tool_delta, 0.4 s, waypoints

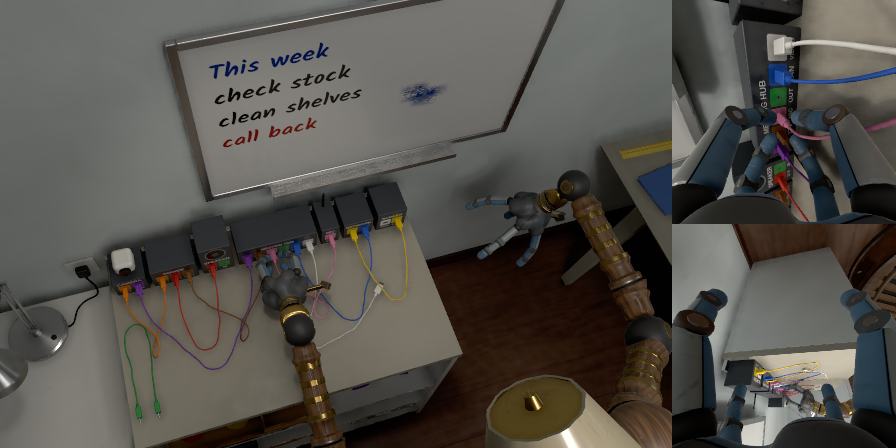R 532 1660 870, -50 86 -6, -52 -36 -77, 195, tips 0 -110 179, 109 0 179, 0 109 179, -109 0 179. L -100 1701 782, -26 45 85, 77 63 -10, 35, tips 0 28 179, 27 0 179, 0 -27 179, -27 0 179. Base. Camera 1755, 4 88 47, 100 -4 0

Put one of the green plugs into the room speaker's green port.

R500500500t500500500m500500500r500500500 L500479468507491494501t500500500i500500500m500499500r500500500 B500500500
